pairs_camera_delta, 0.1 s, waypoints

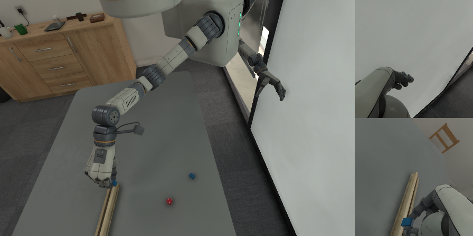R -214 207 595, -4 72 69, -11 68 -72, 3, tips 15 35 125, 16 61 126, 7 44 67, -10 41 60, -21 40 54. L 482 -113 956, -21 98 -2, -92 -19 35, 96, tips 15 12 123, 21 -106 124, 4 -106 125, -13 -107 122, -28 -104 102. Camera 1365, -13 -68 -72

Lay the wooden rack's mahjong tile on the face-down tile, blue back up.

R: position x=+49 y=-9 z=+1 rotation rx=-2.7 ry=+13.0 rz=-2.0 grip=-3 thumb thumb_x=+1 thumb_y=+6 thumb_z=-2 index index_x=+1 index_y=-7 index_z=-2 middle middle_x=+0 middle_y=+0 middle_z=+0 ring ring_x=+0 ring_y=+0 ring_z=+0 little little_x=+1 little_y=+0 little_z=-1 | L: position x=+0 y=+0 z=+0
